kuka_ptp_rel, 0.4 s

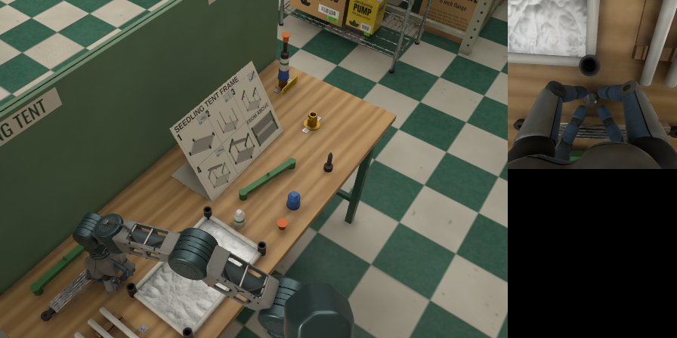R joints -12 -33 53 52 -1 75 -30, 586 400 31, 0 0 -100, 26 97 0, 32, tips 0 -25 157, 26 0 157, 0 26 157, -26 0 157. Torso joints 453. Base. Camera -185 324 1336, 57 -28 -77, -44 -90 0

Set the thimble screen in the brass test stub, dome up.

PTP_REL {A1 -0.01, A2 0.00, A3 0.19, A4 0.07, A5 0.02, A6 -0.26, A7 -0.01}
GRIP(19.9)
SET_thumb({thumb_x 0.0, thumb_y 6.9, thumb_z 0.1})
SET_index({index_x -4.9, index_y 0.0, index_z 0.0})
SET_middle({middle_x 0.0, middle_y -4.9, middle_z 0.0})
SET_ring({ring_x 4.9, ring_y 0.0, ring_z 0.0})
